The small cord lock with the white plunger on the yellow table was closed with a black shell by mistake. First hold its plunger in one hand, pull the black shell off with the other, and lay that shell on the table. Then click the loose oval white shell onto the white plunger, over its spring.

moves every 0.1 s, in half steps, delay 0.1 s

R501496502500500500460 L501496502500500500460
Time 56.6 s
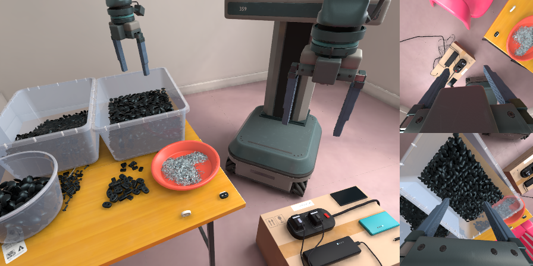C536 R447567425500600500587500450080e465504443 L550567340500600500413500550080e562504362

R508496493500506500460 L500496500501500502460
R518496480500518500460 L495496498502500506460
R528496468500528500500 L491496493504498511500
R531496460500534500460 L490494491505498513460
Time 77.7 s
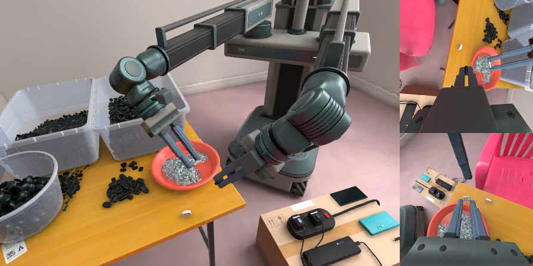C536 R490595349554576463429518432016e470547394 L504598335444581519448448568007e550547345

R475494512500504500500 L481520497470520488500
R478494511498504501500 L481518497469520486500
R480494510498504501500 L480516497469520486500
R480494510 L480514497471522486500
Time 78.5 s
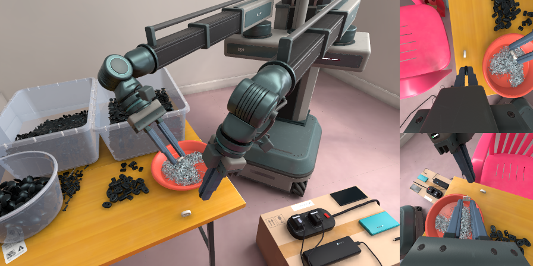C536 R482595352553575460426518435016e464547399 L496606333465594496468492595007e532547356

L489502498485514489500
L496498500
hold
hold
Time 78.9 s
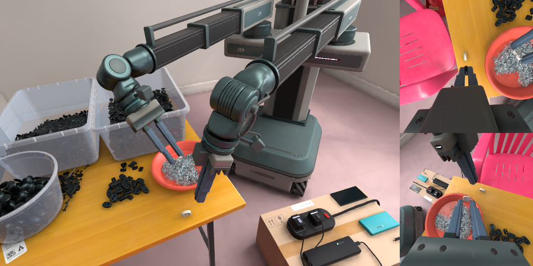C536 R481595353553575460426518435016e463547399 L494607333470595492474500597007e528547358

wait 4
R500496500
L500496500
R501498502 L500498500
R501498502 L501500502
R501500502 L503500501
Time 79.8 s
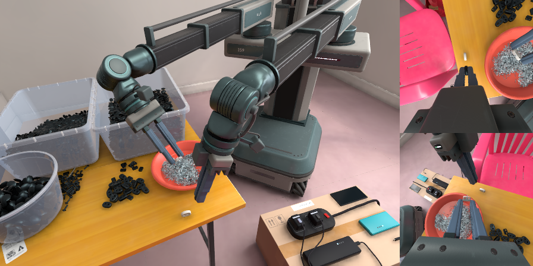C536 R481595353552575460426518435016e463547399 L494607333470595492474500597007e528547358

R501500502 L503500501
R503502501 L501502502
R502502499 L501502502
R500502500 L501502502
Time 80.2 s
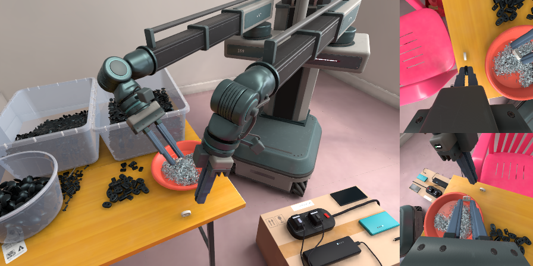C536 R481596353552575460426518435016e463549399 L494609333470595492474500597007e528549359

R501502502 L502504499
R501504502 L500504500
R503504501 L500504500
R500504500 L501504502
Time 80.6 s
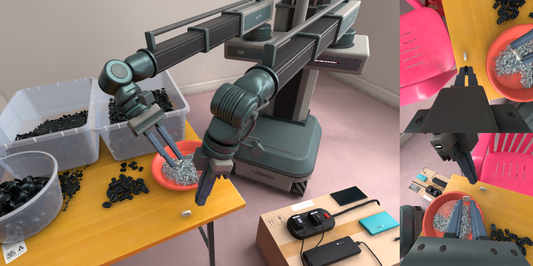C536 R481598353553575460426518435016e463550399 L494610333470595492474500597007e528550358

R501504502 L501506502
R501506502 L501506502
R503506501 L501506502
R502506499 L503506501
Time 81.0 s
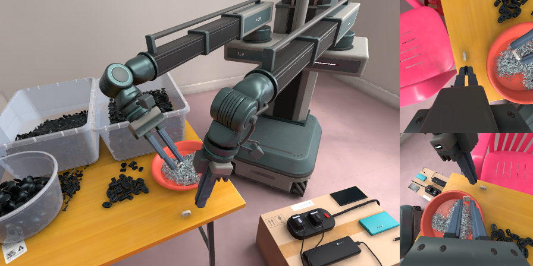C536 R481600353553575460426518435016e463553399 L494613333470595492474500597007e528553358

R500506500 L502506499
R500506500 L500506500
R501506502 L500506500
R501506502 L501506502
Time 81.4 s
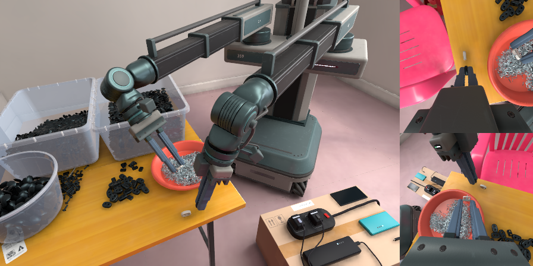C536 R481602353553575460426518435016e463555399 L494615333470595492474500597007e528555358

R501504502 L503506501
R501504502 L501506502
R503504501 L500506500
R502504499 L500504500
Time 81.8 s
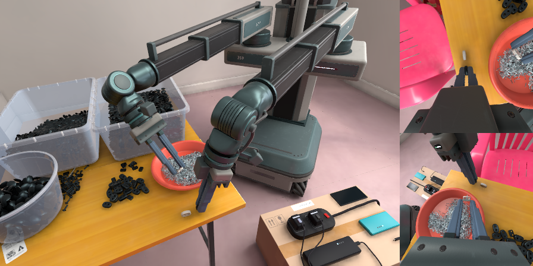C536 R481605353553575460426518435016e463557399 L494617333470595492474500597007e528557358

R502504499 L503504501
R501504502 L503504501
R501504502 L501504502
R500496500 L501496502
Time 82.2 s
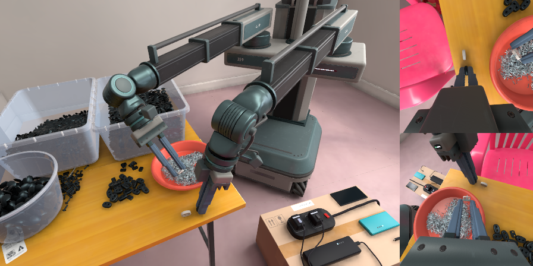C536 R481606353552575460426517435016e463559399 L494619333469595492474500597007e528559358

hold
R502494499
hold
hold
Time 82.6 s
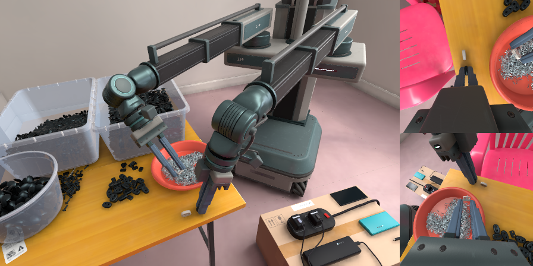C536 R481606353553575460426518435016e463559399 L494619333469595492474500597007e528559358

L500496500500500500522
hold
hold
hold
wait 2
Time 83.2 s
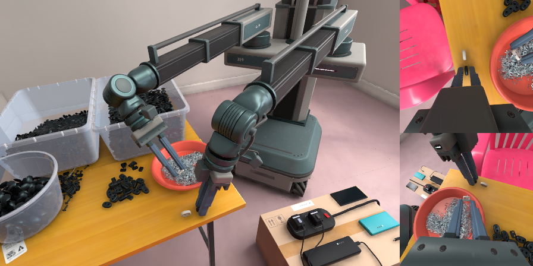C536 R481606353553575460426518435016e463559399 L494619333469595492474500597028e528559358

L501494502
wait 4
L490494497
L481494495
L470496490
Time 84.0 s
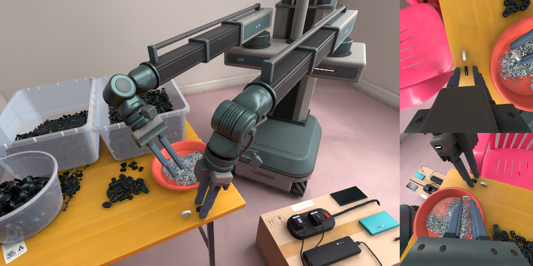C536 R481606353553575460426518435016e463559399 L493619333469595492474500597029e527559358

L468496489
L471496492
L479494495
L490494497500500500500
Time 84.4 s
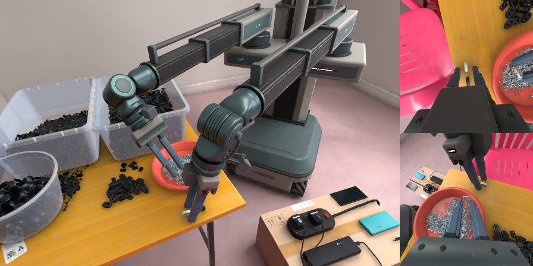C536 R481606353553575460426518435016e463559399 L487619331470595492474500597029e521559356

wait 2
L501494502
hold
L501494502500500500472
hold
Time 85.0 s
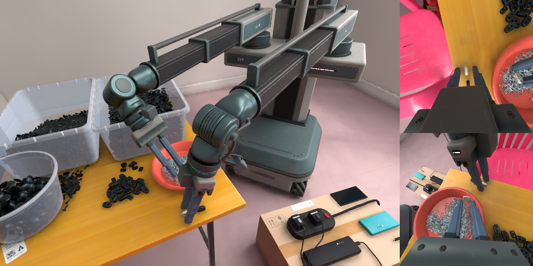C536 R481606353553575460426518435016e463559399 L485619330470595492474500597029e520559355

hold
hold
L500494500
hold
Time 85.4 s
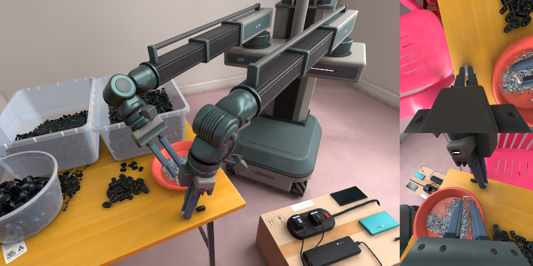C536 R481606353553575460426518435016e463559399 L485619330470595492474500597007e520559355

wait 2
R501490502 L503490501
R501476502e499482498 L503476501e499482498
R501460502e499466498 L501460502e499466496
R501448502e497458499 L500448500e499458498
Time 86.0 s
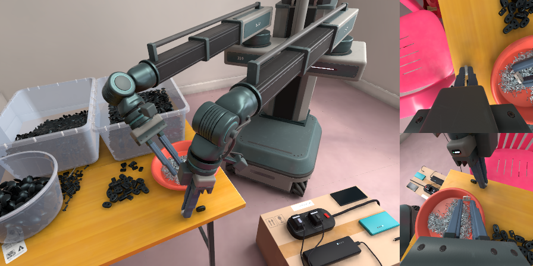C536 R481603353553575460426518435016e463555399 L485615330470595492474500597007e520555355

R500446500e497454499 L500446500e499454498
R500454500e499460498 L500454500e499460496
R502472499e499476498 L501470502e499476498
R503488501 L501488502
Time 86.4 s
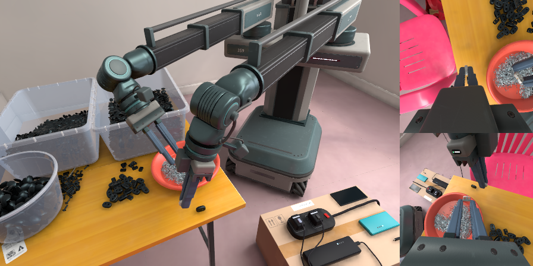C536 R481595353552575460426518435016e463547399 L485607330470595492474500597007e519547355

hold
hold
hold
L510492503507494506500
R504494500 L517490506514488509500
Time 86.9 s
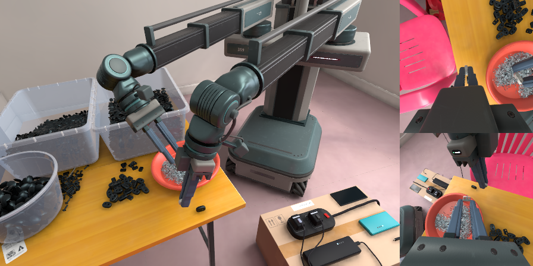C536 R481595353553575460426518435016e463547399 L485607330470595492474500597007e519547355

R509494496 L527486509520482514500
R513494495 L528482511526478516500
R516494496502498499500 L530480510528476517500
R517494495 L530478510527478515500
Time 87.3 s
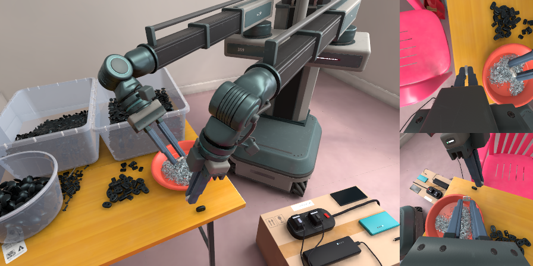C536 R483595352553575460426518435016e464547398 L490605332462592500463484592007e528547352

R520494492 L528476511527478515500
R523494493501500497500 L528474511529478514500
R525492492 L528472511531478514500
R525494492501498497500 L530472510530480512500
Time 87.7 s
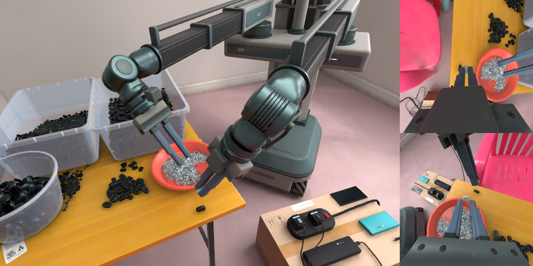C536 R487594350554575461427520435016e468547396 L496601334449585513451459577007e542547347

R529494491 L529470512530480512500
R530494488501498497500 L529468512532480511500
R532492489501498497500 L528466511532482511500
R532494489501498497500 L530464510533482508500
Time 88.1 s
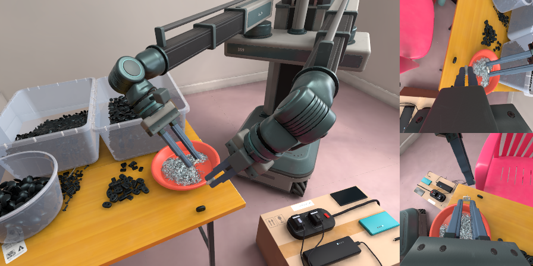C536 R493594348555574463428521434016e471547394 L501596336441578522445442560007e550547345

R536494488501498497500 L530462510533484508500
R537492485501498497500 L528464511532484509500
R537492485501498497500 L518472508522490506500
R536492488501498497500 L509482505511494502500
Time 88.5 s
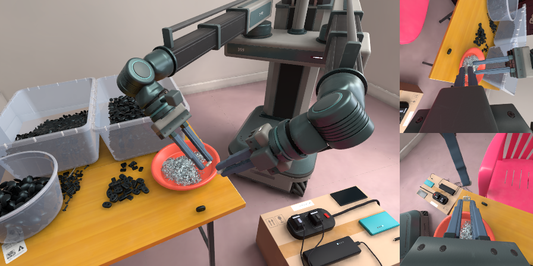C536 R500594345557574464429523433016e477547390 L507590338433567531444427538007e559547341

R525494492 L503490503504498500500
hold
hold
hold
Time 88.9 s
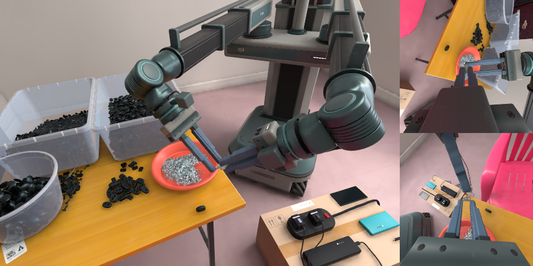C536 R505593344559573465430524433016e480547388 L508588339431565533444424532007e561547341

hold
L500498504499498498500
L498500507499496496500
L498500507
L498498505497500499500
